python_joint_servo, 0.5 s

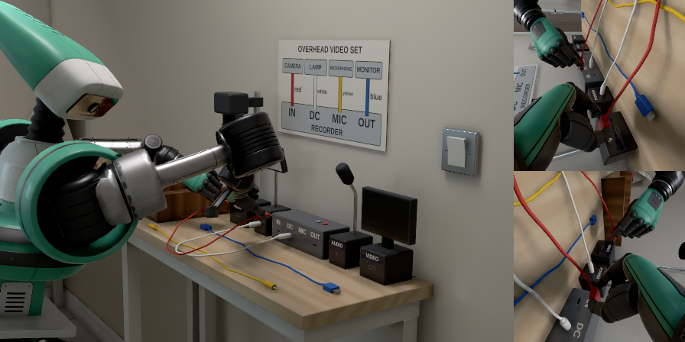R joints 120 16 -115 92 54 -23 2, 614 119 940, 75 3 -66, -3 100 1, 8, tips 15 30 125, 15 62 126, 7 44 67, -10 41 60, -22 41 54. L joints 95 78 -86 97 127 -39 -109, 611 319 935, 75 -1 -66, 1 100 -1, 8, tips 15 -30 124, 15 -62 126, 6 -44 67, -10 -41 60, -22 -40 54. Torso joints 184. Base. Camera -298 -1301 1351, 53 83 -18, 84 -54 0
right.servo_j([2.103, 0.274, -2.002, 1.610, 0.950, -0.410, 0.039])
right.gripper.move(0.008)
right.move_thumb(0.015, 0.030, 0.125)
right.move_index(0.015, 0.062, 0.126)
right.move_middle(0.007, 0.044, 0.067)
right.move_ring(-0.010, 0.041, 0.060)
right.move_little(-0.022, 0.041, 0.054)
left.servo_j([1.655, 1.368, -1.501, 1.689, 2.221, -0.674, -1.900])
left.gripper.move(0.008)
left.move_thumb(0.015, -0.030, 0.124)
left.move_index(0.015, -0.062, 0.126)
left.move_middle(0.006, -0.044, 0.067)
left.move_ring(-0.010, -0.041, 0.060)
left.move_little(-0.022, -0.040, 0.054)
torso.move(0.184)
base.move(0.000, 0.000, 0.000)

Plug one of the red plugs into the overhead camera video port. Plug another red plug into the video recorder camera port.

right.servo_j([2.033, 0.261, -2.014, 1.552, 0.933, -0.356, 0.030])
right.gripper.move(0.000)
right.move_thumb(0.016, 0.034, 0.124)
right.move_index(0.016, 0.056, 0.124)
right.move_little(-0.021, 0.041, 0.054)
left.servo_j([1.661, 1.302, -1.562, 1.599, 2.284, -0.693, -1.971])
left.gripper.move(0.000)
left.move_thumb(0.016, -0.034, 0.124)
left.move_index(0.016, -0.056, 0.125)
left.move_little(-0.021, -0.040, 0.055)
torso.move(0.185)
